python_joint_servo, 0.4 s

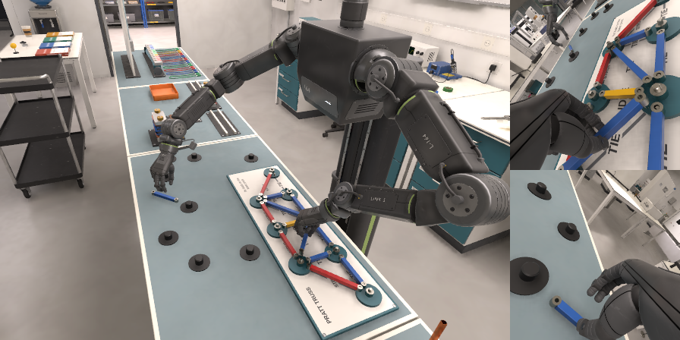R joints 50 41 -77 70 83 -33 -27, 567 -194 59, -1 1 -100, 69 72 0, 30, tips 13 18 104, 20 60 106, 5 61 105, -9 34 56, -18 33 51. L joints 10 71 -84 131 -18 -36 60, 213 174 51, -1 0 -100, -72 69 0, 7, tips 13 -32 105, 19 -52 107, 3 -51 106, -8 -34 56, -18 -33 50. Torso joints 904. Base. Camera 639 757 737, -33 -77 -55, -93 37 3
right.servo_j([0.875, 0.710, -1.341, 1.230, 1.453, -0.569, -0.465])
right.gripper.move(0.030)
right.move_thumb(0.013, 0.018, 0.104)
right.move_index(0.020, 0.060, 0.106)
right.move_middle(0.005, 0.061, 0.105)
right.move_ring(-0.009, 0.034, 0.056)
right.move_little(-0.018, 0.033, 0.051)
left.servo_j([0.179, 1.234, -1.465, 2.293, -0.310, -0.633, 1.048])
left.gripper.move(0.007)
left.move_thumb(0.013, -0.032, 0.105)
left.move_index(0.019, -0.052, 0.107)
left.move_middle(0.003, -0.051, 0.106)
left.move_ring(-0.008, -0.034, 0.056)
left.move_little(-0.018, -0.033, 0.050)
torso.move(0.904)
base.move(0.000, 0.000, 0.000)

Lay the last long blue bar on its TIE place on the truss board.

right.servo_j([0.860, 0.660, -1.329, 1.132, 1.473, -0.547, -0.512])
right.move_index(0.019, 0.061, 0.105)
left.servo_j([0.181, 1.234, -1.466, 2.293, -0.306, -0.633, 1.046])
left.gripper.move(0.000)
left.move_thumb(0.013, -0.052, 0.097)
left.move_index(0.018, -0.042, 0.104)
left.move_middle(0.004, -0.042, 0.102)
